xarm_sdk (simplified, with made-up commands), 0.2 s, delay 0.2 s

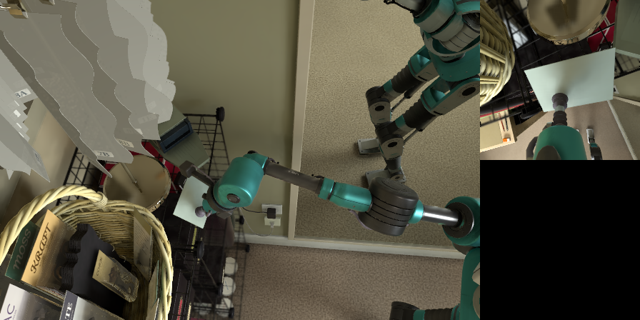R 690 -30 28, 55 10 -83, 4 -99 -10, 0. Camera 428 280 892, 21 -46 -86, -95 -29 -8
arm.set_servo_cartesian([690.3, -30.1, 28.2, -173.2, -33.6, -1.7])
arm.set_gripper_position(0)

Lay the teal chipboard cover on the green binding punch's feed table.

arm.set_servo_cartesian([690.4, -48.1, 31.5, -178.6, -34.5, 7.4])
